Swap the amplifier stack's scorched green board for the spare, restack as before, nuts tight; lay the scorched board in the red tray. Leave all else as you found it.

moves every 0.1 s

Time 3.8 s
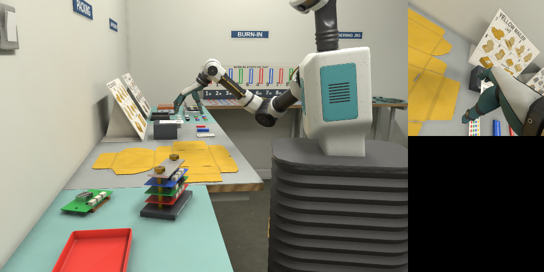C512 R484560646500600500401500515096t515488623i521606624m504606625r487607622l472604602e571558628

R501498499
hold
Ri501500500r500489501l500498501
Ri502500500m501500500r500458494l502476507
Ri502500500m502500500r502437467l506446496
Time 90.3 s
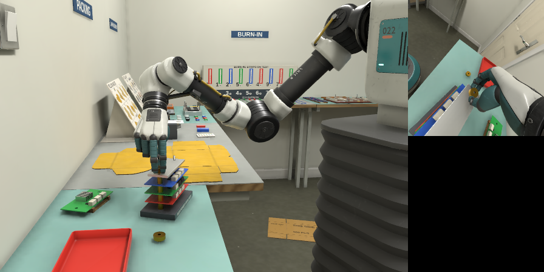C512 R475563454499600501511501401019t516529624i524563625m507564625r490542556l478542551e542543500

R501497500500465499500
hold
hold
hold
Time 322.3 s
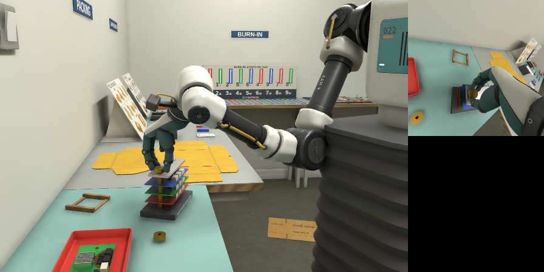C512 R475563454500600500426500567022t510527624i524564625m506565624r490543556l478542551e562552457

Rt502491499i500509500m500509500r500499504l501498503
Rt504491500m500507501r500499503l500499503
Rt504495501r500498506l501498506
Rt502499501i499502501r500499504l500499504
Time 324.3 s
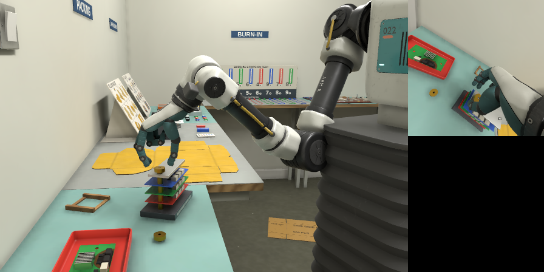C512 R476557445500600501400500504038t515520624i523573626m506573625r490541566l478539560e563553458

R502499491500480500500
R502498491499480500500
R502498492499479500500
R502498492500479500500
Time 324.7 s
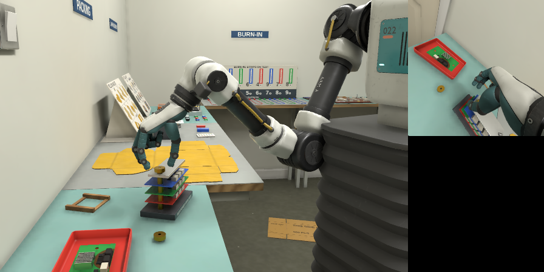C512 R476557442500600500403500476038t515520624i523573626m506573625r490541566l478539560e562554462

R502499492500480500500
R502498491500480500500
R502498491499480500500
R502498491499480501500
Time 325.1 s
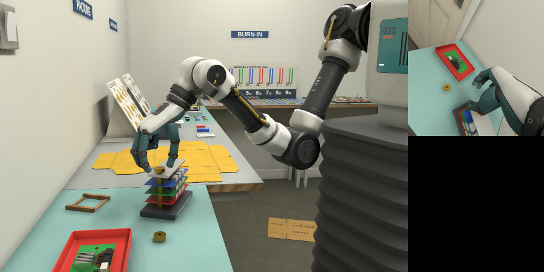C512 R476557439500600500413500451038t515520624i523573626m506573625r490541566l478539560e559554466

R502499492500480500500
R502499491500479500500
R502500491500479500500
R502501491499480500500
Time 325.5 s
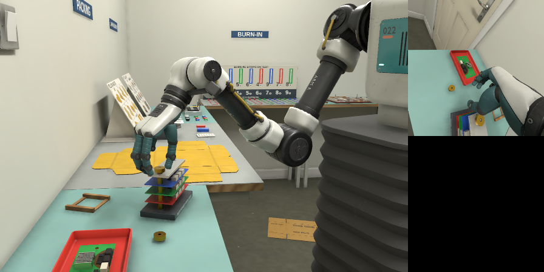C512 R477557436500600500430500429038t515520624i523573626m506573625r490541566l478539560e556553470

R502501492500480500500
R502501492500480500500
R502501493500479500500
R502502493499480500500
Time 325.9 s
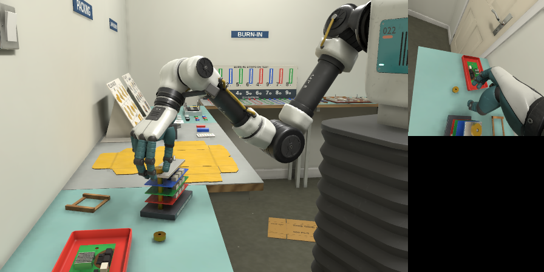C512 R477558433500600500452500412038t515520624i523573626m506573625r490541566l478539560e552551473

R501502493499480500500
R502504492500480500500
R502511488500483500500
R503520483500488500500
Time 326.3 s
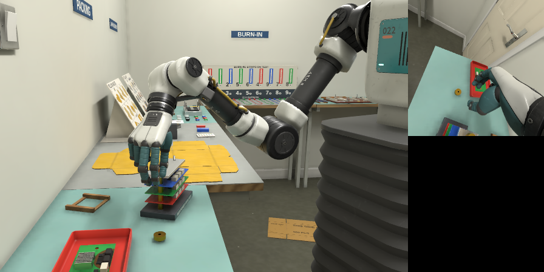C512 R477562429500600500474500403038t515520624i523573626m506573625r490541566l478539560e548549474

R503534482500493500500
R503545484
R502546490
R502539494
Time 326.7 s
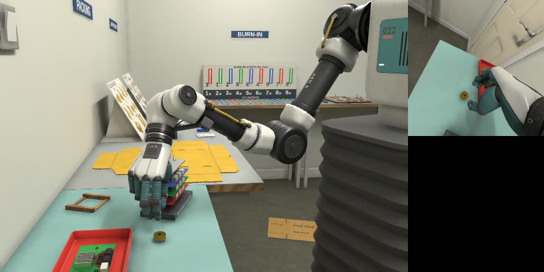C512 R478578424500600500479500402038t515520624i523573626m506573625r490541566l478539560e552551470

R501523498
R501509499
hold
hold
R502508500
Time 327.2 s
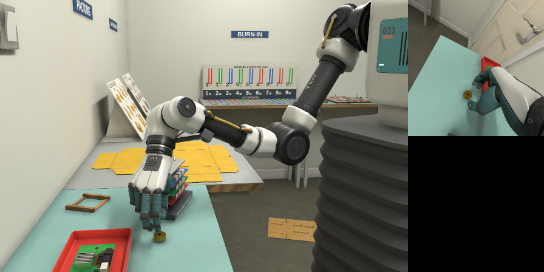C512 R478583424500600500478500402038t515520624i523573626m506573625r490541566l478539560e554552470

R503517501
R503520501
R502514500
hold
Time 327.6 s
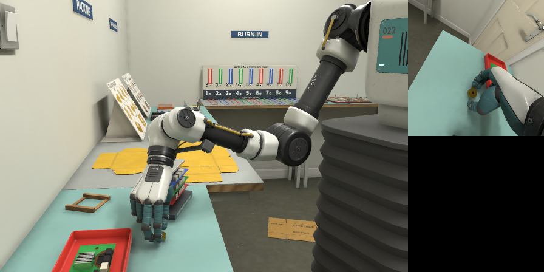C512 R478590424500600500478500402038t515520624i523573626m506573625r490541566l478539560e555553470

R501502499
hold
hold
hold
Rt500511500i500487499m500488500
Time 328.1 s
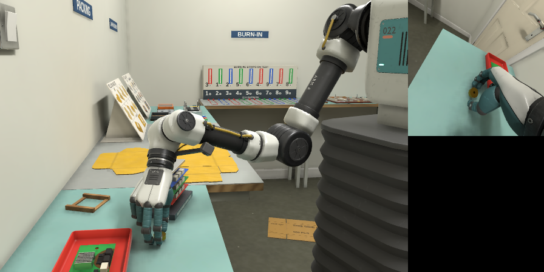C512 R478591424500600500478500402037t515520624i523573626m506572625r490541566l478539560e555553470

hold
Rt500511500i500494499m500494499
Rt501499500m500499499
Rt501503499i500498500m500497499r500500499l501501499
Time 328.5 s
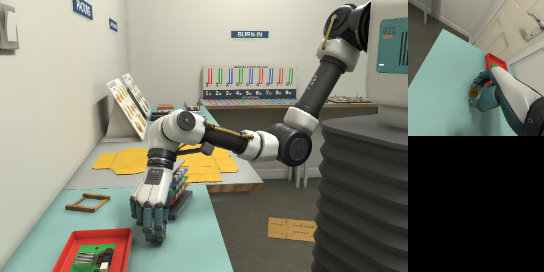C512 R478591424500600500478500402022t515527625i524564625m506564625r490541566l478539560e555553470

Rt501507498i499494499m500494498r500500497l501500497
Rt501511497l501500497
Rr500500497l501500497
R501494500t500511497i499494498m500494498r500500497l501500497
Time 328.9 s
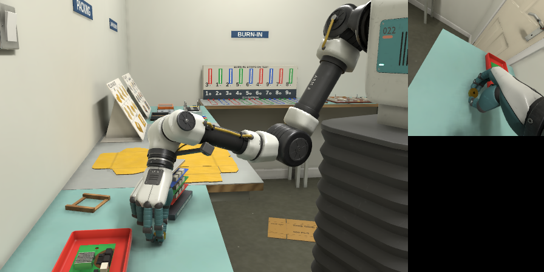C512 R478591424500600500478500402019t515529624i523563625m506563625r490540563l479539556e555553470

R501488500r500500497
R501478500500502501500r500500497l500500498
R502469500500505501500r500500497l500500498
R502459503500509500500
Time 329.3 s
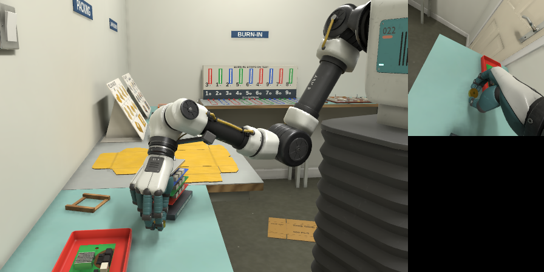C512 R478582424499600500474500403019t515528624i523562625m506563625r490540559l479539553e555553470

R502451508500513500500r500501498l500501498
R502449517500516500500
R503451527500517500500
R504460537500517499500r499501499l500501499
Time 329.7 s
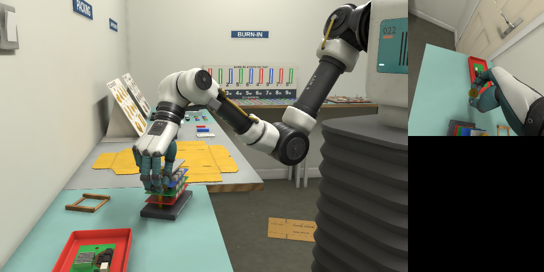C512 R479564432499600500455500411019t515528624i523562625m506563625r490541558l479540552e554553473

R505469545500517500500
R505481550500517500500
R505489553500517500500r500501499l500501499
R505495555500517499500
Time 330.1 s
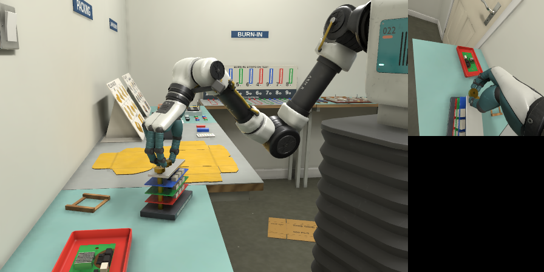C512 R480557452499600500435499424019t515528624i523562625m506563625r490542556l478541551e554553493

R506497556500517500500
R506498553500516500500
R505498548500515500500
R504499544500514500500
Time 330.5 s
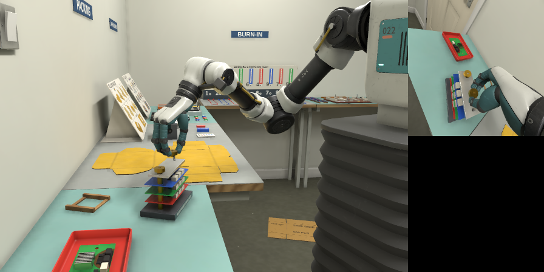C512 R481557472499600500421499439019t515528624i523562625m506563625r490542556l478542550e559543527

R504501536500512500500
R503502526500509500500
R502501513
R500499503500502500500
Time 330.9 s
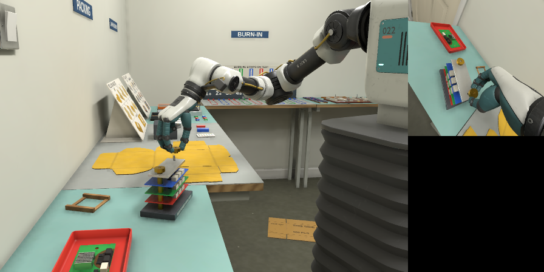C512 R482558481500600500415499447019t515528624i523562625m506563625r490542556l478542550e561523548

hold
hold
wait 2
R500499499
hold
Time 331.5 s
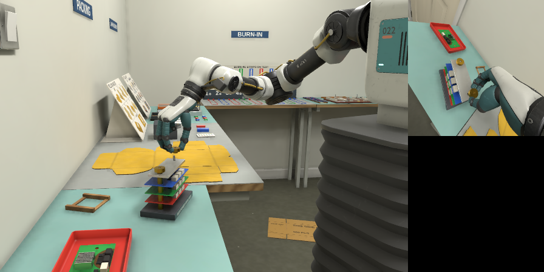C512 R482558481500600500415499448019t515528624i523562625m506563625r490542556l478542550e561523548

hold
R497501498500500498500
R496503497499500496500
R497503496
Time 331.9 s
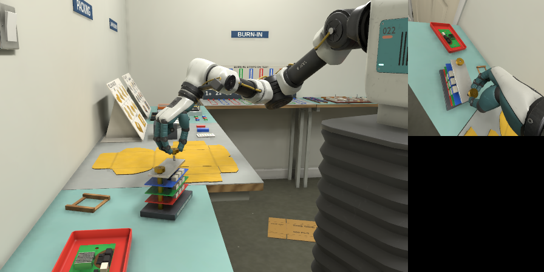C512 R481559481503600499415502448019t515528624i523562625m506563625r490542556l478542550e561527545

R499502497
R500503498
R501504499
R501503499
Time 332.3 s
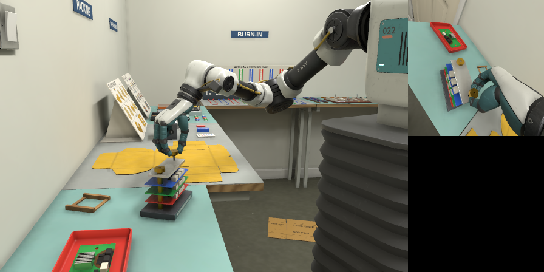C512 R481560480503600499415502448019t515528624i523562625m506563625r490542556l478542550e561530543

hold
hold
R501499500
R501496499
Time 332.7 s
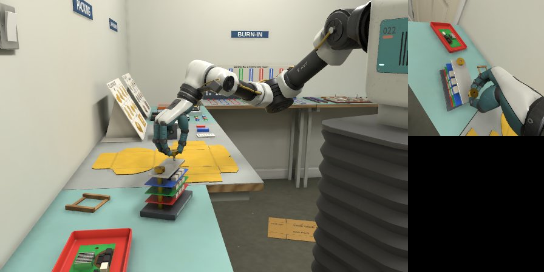C512 R481560481503600499415502448019t514528624i523562625m506563625r490542556l478542550e561530543

R501496499
hold
hold
hold
R501498499
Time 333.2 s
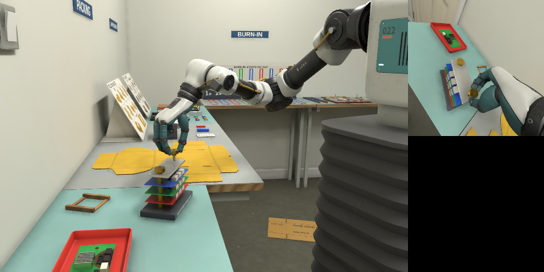C512 R481559480503600499415502448019t514528624i523562625m506563625r490542556l478542550e561529544

hold
R501498499
hold
hold
R501500499
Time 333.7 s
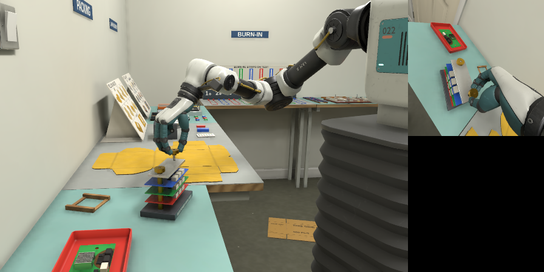C512 R481559481503600499415502448019t514528624i523562625m506563625r490542556l478542550e561528544

R501501499
R500502499
R500503498t501512497i500496499m500495499
hold
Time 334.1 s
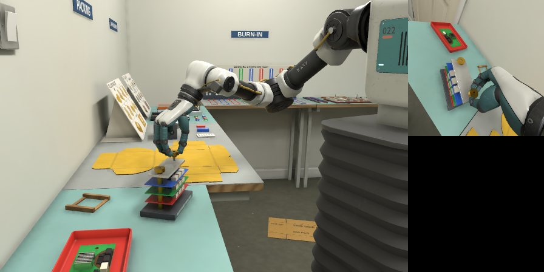C512 R481561481503600499415502448019t514528624i524562625m506563626r490542556l478542550e561529544

hold
hold
hold
R501500499
R501501499
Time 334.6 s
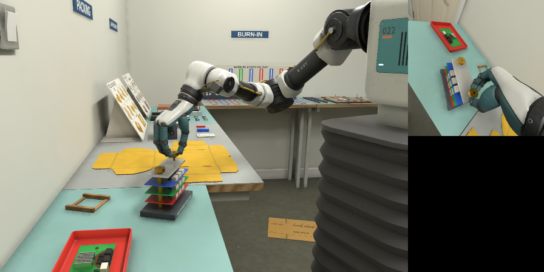C512 R481561481503600499415502448019t514529624i524562625m506563626r490542556l478542550e561530543

R501502499
R500502498
Rt502511497m499493497
hold
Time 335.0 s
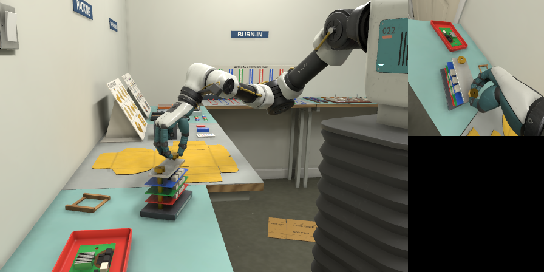C512 R481562481503600499415502448019t514528624i524562625m506563626r490542556l478542550e562531543

hold
R501499499501516501500t502513497i499494499r500501500
R501499499502532503500t502510497i499496499m500495498
R501499498502543503500
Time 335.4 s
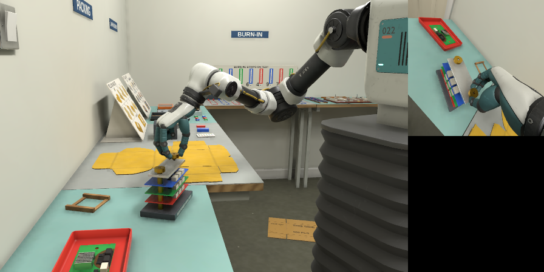C512 R481562481501600499407501464019t515529624i524562625m505563625r490543556l478542550e564539536

R501498498502546502500t502512497i499495498
R500499499501548500500t502513497i499494498m500494498
R501499499501552500500t502514496
R501499499501556499500m500493497
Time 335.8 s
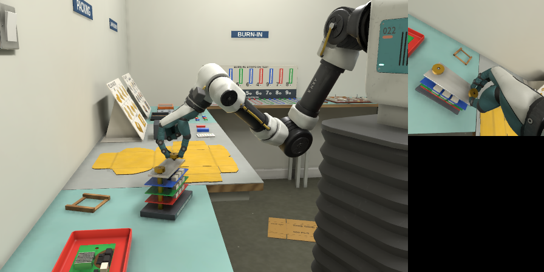C512 R481562481500600499403500526019t514528624i524562625m505563625r490543556l478542550e567557502

R501498499501559499500t503514496
R501498499501557500500
R501498499502539500500
R501498499501519500500
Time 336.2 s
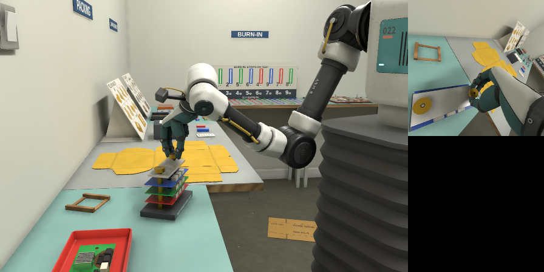C512 R481562481500600500442500582018t514529624i524562625m505563625r490543556l478542550e561557479

hold
hold
R501498499501498500500t503511498i499495499m500494498
R501498499501493500500t501504499i499498499m500498499
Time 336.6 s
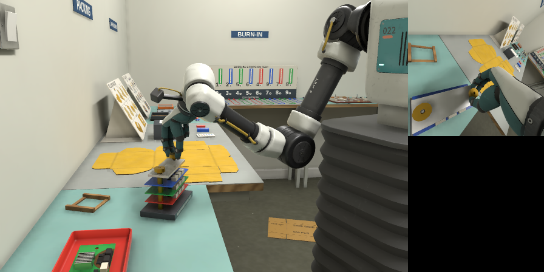C512 R481562481500600500445500584018t514529624i524562625m505563625r490543556l478542550e560556478

R501499499500476500500t500499500i500501500m500501500
R501499500499458500500t500497500i500503500m500503500
R501498500500446500500t500495500i500505500m500505500
R501498501500444500500t500493500i500508500m500508500r500500503l500499501
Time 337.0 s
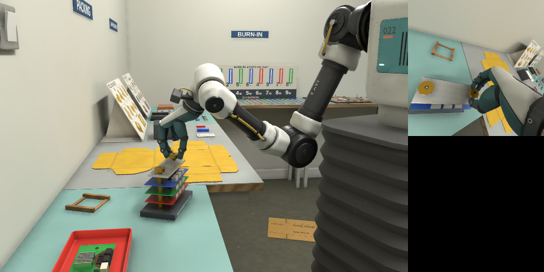C512 R481562481500600501414500550025t514526624i524565625m505567626r490543556l478542550e565559490

R501498501500447500500m501506500r500498506l501498505
R501498500500450500500t501498500r500499504l500499504
R502498499499452500500r500498505l501499506
R502498498499453499500
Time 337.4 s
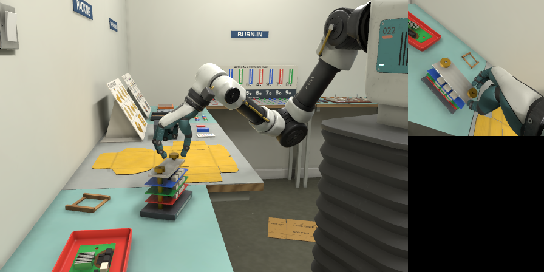C512 R481562481499600502401500485036t515521624i524572625m506573626r490542562l478540555e566549524

R502498498499454499500r500498503l501499504
R501498498499455499500i499500500r500500502l500500502
R500499499499455500500r500500502
R499499499499456500500
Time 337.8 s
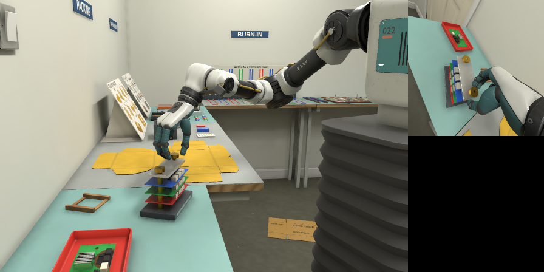C512 R482562481500600502427501431036t515521624i524572625m506573626r490540565l479539559e561524547

R499498500499455500500
R499498500499454499500
R499498499500451499500
R500498498499447500500
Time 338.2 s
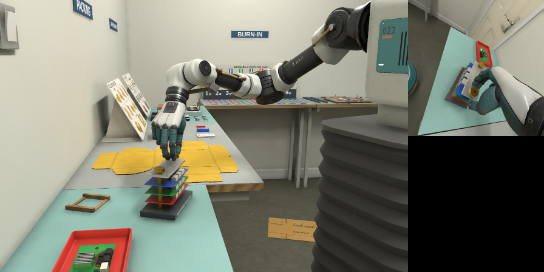C512 R481562482500600501480501402036t515521624i523572625m506573626r490540566l479539559e553525542

R500498498499445500500
R500498499500447500500
R501498498501464499500
R501498499501483499500
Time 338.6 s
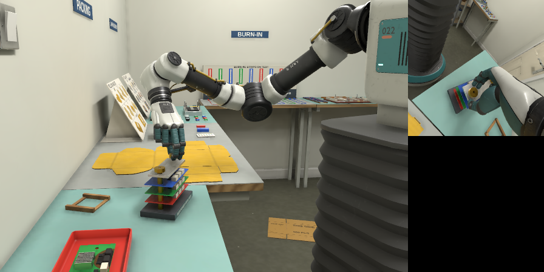C512 R481562481500600500544500410036t515521624i523572625m506573626r490540566l479539559e541533522

hold
hold
hold
hold
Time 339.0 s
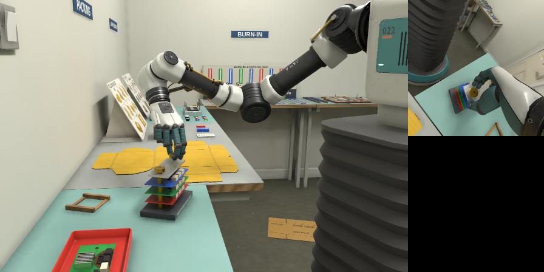C512 R481562481501600500547500412036t515521624i523572625m506573626r490540566l479539559e540533520

Rt500505500i500494500m500493499
Rt500511500i500489500m500488499
Rt500511501
Rt500501500i500500499m500500499
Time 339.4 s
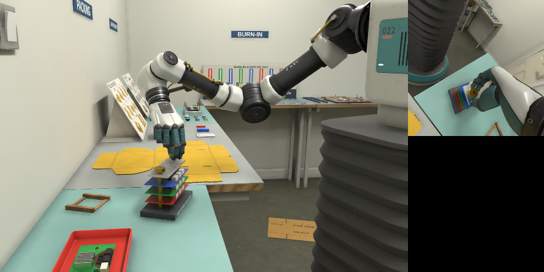C512 R481562481501600500547500412021t515529625i524565626m506564625r490540566l479539559e540533520

Rt501504498i499499498m500500498r500500498l500500498
Rt501510496i499496498m500497498r500500497l501500497
R502498500500504501500i499494499r500500497
R502498500500522501500t501510498i499492499m499494499r500500497l501501497
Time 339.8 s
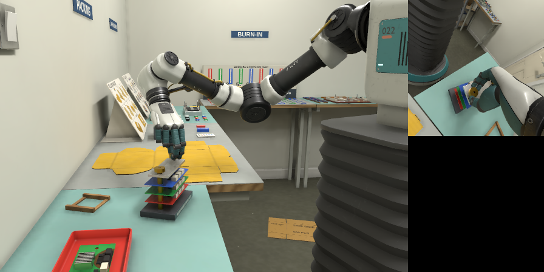C512 R481562481500600500543500410020t515531623i523566625m507565624r490540563l479539557e540533521

R502498500501541501500m499494498r500500497
R502498500500552500500t501510497i499492498m500494498r500500497l500500498
R502499500500554500500t502510497r500500497l500500498
R501499500500551501500l500500498
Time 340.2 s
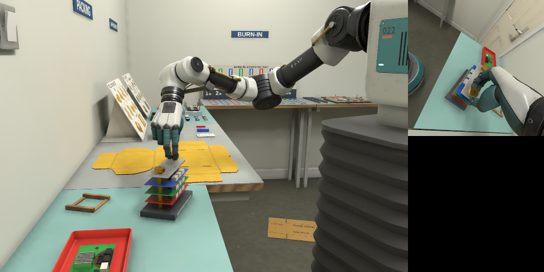C512 R481562481501600501479501402018t514531623i524565625m506564624r490540559l479540554e551526540

R501499499500547501500i499492498r500501497l500501498
R502498499500545501500
R502498499500545501500
R501499499500546501500r499501499l500501499
